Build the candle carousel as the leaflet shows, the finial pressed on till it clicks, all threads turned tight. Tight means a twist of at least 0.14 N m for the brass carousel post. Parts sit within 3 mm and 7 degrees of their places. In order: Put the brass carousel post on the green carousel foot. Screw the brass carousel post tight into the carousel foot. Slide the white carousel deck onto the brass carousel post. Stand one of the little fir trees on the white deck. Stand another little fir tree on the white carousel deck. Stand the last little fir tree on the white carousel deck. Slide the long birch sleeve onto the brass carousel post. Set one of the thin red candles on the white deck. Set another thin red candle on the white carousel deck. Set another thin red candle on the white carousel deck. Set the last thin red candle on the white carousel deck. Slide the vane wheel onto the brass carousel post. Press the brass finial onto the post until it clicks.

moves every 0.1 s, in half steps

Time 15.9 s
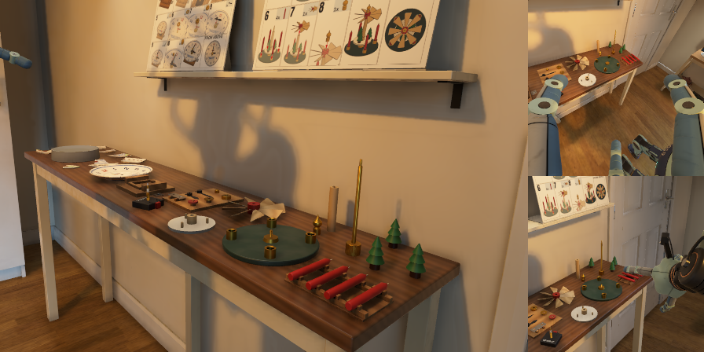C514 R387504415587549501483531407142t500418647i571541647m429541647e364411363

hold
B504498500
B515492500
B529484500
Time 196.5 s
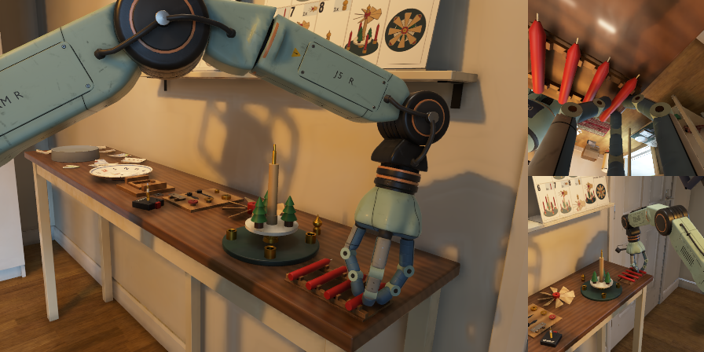C514 R540574376481597482568500427017t500484647i515509647m486508647e470490372

Rt500502499i498499499m502499499
Rt500505497i495496496m506496496
hold
Rt500506498i496496498
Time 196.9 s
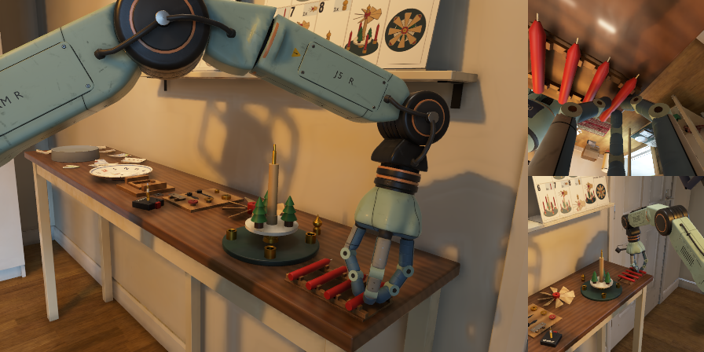C514 R540574376481597482568500427013t500484647i513508645m490507646e470490372

Ri498497499m503496499
Rm502496499
hold
hold
R500484500500498500500i498496499
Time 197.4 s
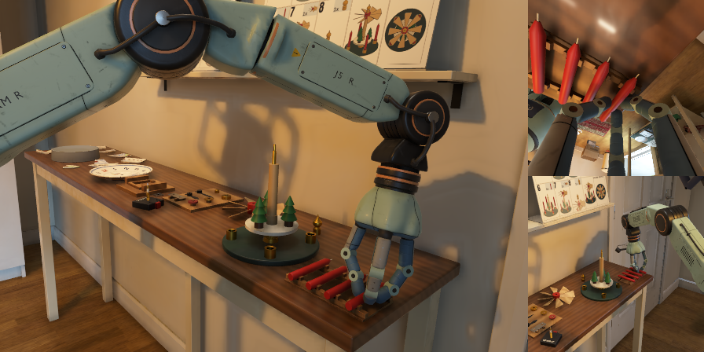C514 R540574376481597482568500427013t500484647i513508646m490507646e470490372

R497468501500494500500
R494460504499484502500t500506497i499496499m501495499
R491462510497474503500
R487466515494462506500
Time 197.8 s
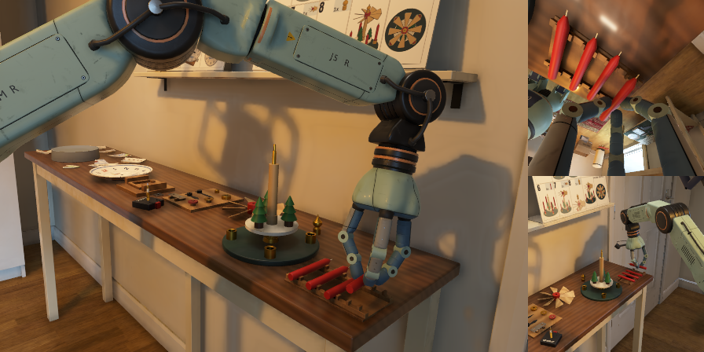C514 R539566377482596479576500435013t500484647i513508646m490507646e467487372

R484472518493454508500
R484474518493450508500
R482478517492448510500
R482480517492448510500
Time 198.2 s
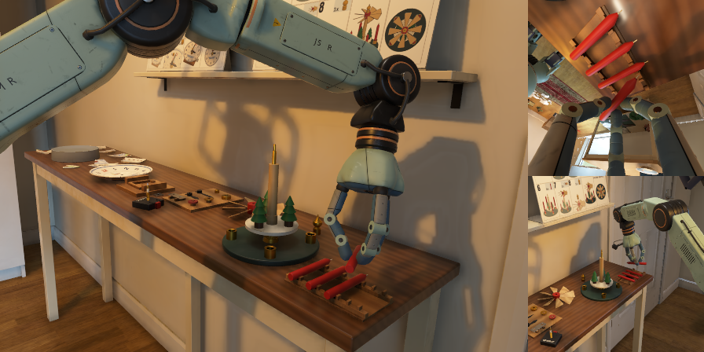C514 R535560381486594468594503467013t500484647i513508646m490507646e463483377

R483480520492448510500
R485478520492448510500
R486480518492450510500
R486480518492450512500
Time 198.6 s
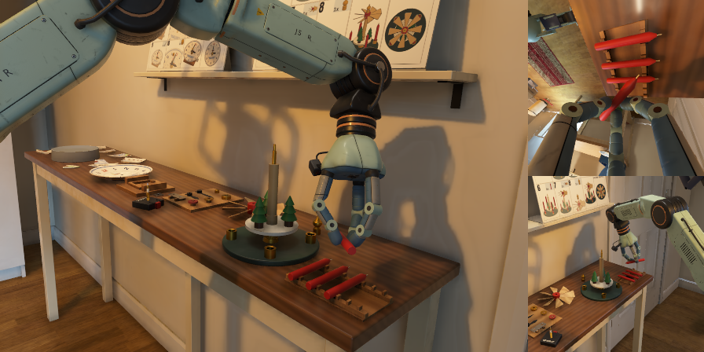C514 R532556385493591459599510506013t500484647i513508646m490507646e458479380

R487480521492448512500
R488482523490450511500
R486482523490450511500
R488482523490448511500
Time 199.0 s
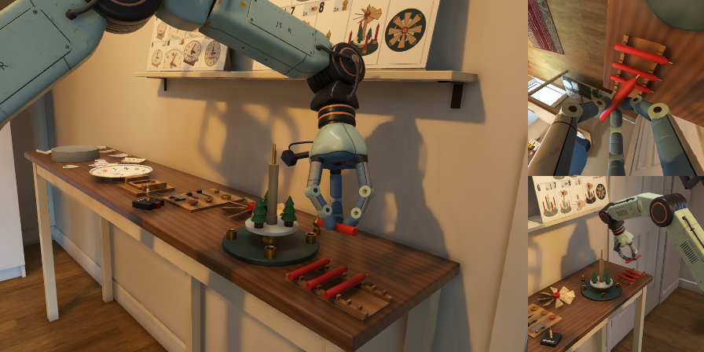C514 R529551389503587452588521542013t500484647i513508646m490507646e452475383

R490482524490450511500
R490484524487450513500
R491484527487452513500
R491484529487452513500
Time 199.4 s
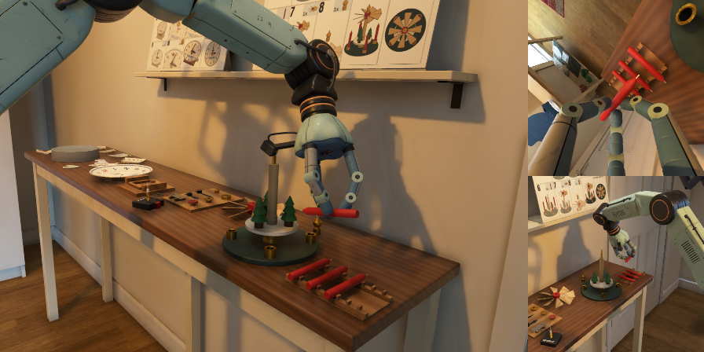C514 R527548394514584447564533569013t500484647i513508646m490507646e447472385

R491482527486450512500
R490480524486450512500
R489480526486452510500
R490478524484452510500
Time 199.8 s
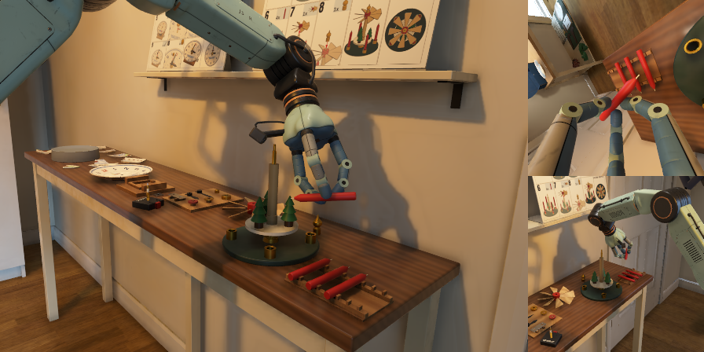C514 R526543400527580446531546583013t500484647i513508646m490507646e441468386

R490478524482450511500
R489476526482450511500
R491478527482452509500
R493480529482452509500
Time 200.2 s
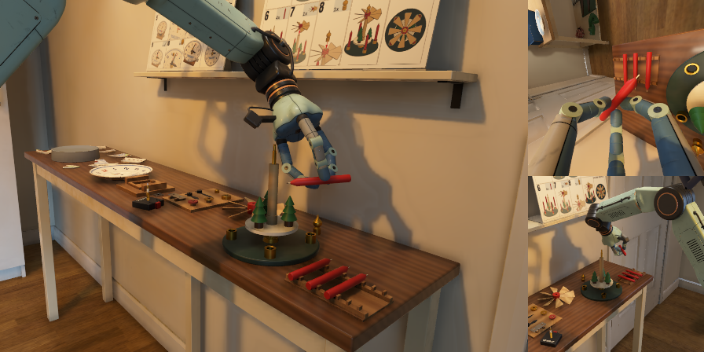C514 R524538406541575448495559581013t500484647i513508646m490507646e435464386

R492480531482452511500
R493482535480452510500
R494484538478452510500
R496484539476454509500
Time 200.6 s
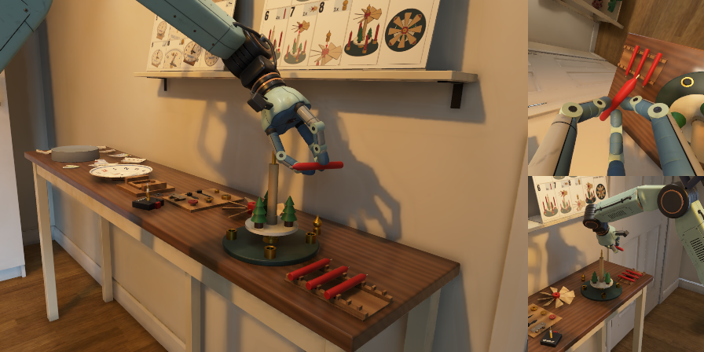C514 R523534414553571454463568563013t500484647i513508646m490507646e431462386

R495486541474456508500
R495488541472456508500
R493488540470458507500
R490488537467460504500
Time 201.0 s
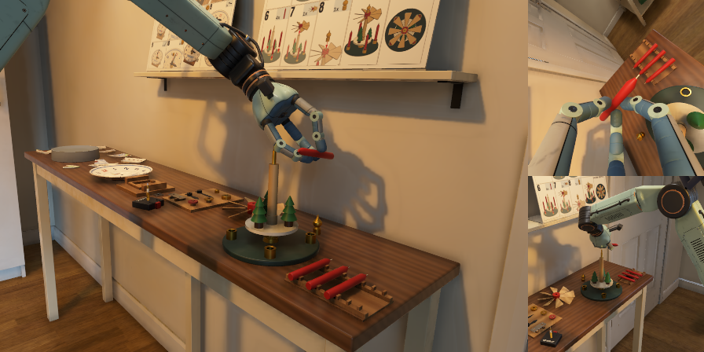C514 R522531423563565459442576531013t500484647i513508646m490507646e429461387

R488490536463462503500
R486490536460464500500
R487492534458466499500
R486494531459468497500
